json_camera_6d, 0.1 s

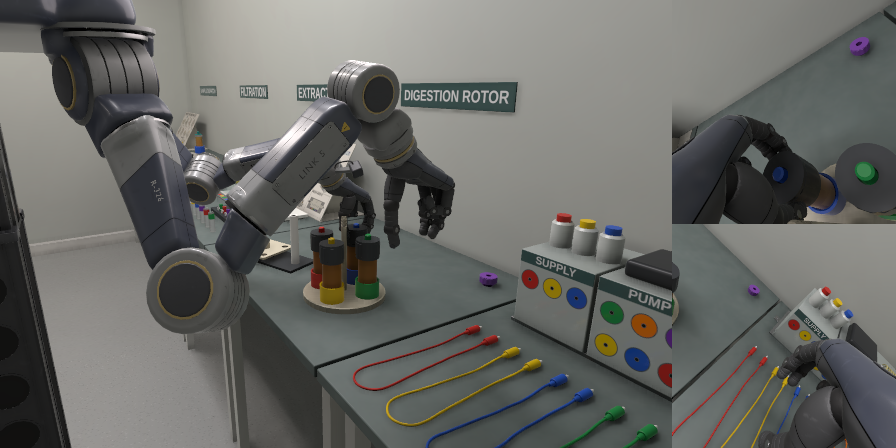R 114 14 687, 1 96 29, 78 -19 59, 57, tips 15 10 124, 24 83 125, 6 83 125, -10 40 66, -21 39 60. L 46 18 1076, 1 96 29, -73 21 -65, 45, tips 15 -17 124, 23 -77 125, 6 -76 124, -10 -40 65, -21 -39 58. Base. Camera 1245, -1 -96 -29
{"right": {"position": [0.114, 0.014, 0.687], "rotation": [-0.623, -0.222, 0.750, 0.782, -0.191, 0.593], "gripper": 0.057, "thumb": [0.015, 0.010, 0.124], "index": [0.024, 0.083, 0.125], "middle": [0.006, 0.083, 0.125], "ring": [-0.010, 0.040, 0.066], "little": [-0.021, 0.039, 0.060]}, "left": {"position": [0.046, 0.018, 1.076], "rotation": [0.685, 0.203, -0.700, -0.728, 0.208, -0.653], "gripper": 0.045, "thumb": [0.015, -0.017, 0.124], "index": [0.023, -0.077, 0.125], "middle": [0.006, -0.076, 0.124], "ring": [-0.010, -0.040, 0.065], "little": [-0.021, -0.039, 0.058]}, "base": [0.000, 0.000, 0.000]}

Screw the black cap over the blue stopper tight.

{"right": {"position": [0.114, 0.014, 0.688], "rotation": [-0.623, -0.222, 0.750, 0.782, -0.189, 0.594], "gripper": 0.057, "thumb": [0.014, 0.011, 0.124], "index": [0.024, 0.083, 0.125], "middle": [0.006, 0.083, 0.125], "ring": [-0.010, 0.040, 0.066], "little": [-0.021, 0.039, 0.060]}, "left": {"position": [0.046, 0.022, 1.077], "rotation": [0.305, 0.270, -0.913, -0.952, 0.091, -0.291], "gripper": 0.029, "thumb": [0.018, -0.054, 0.113], "index": [0.022, -0.058, 0.120], "middle": [0.006, -0.059, 0.119], "ring": [-0.010, -0.040, 0.062], "little": [-0.020, -0.039, 0.056]}, "base": [0.000, 0.000, 0.000]}
